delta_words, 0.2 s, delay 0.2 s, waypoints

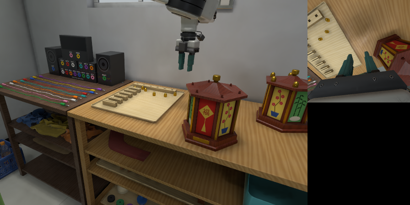R 152 192 879, 0 100 0, 75 0 -66, 36. Base. Camera 415, 1 39 92, 100 -3 0

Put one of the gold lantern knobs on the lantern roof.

R left 40 down 87 away 110 cw 2 B500500500
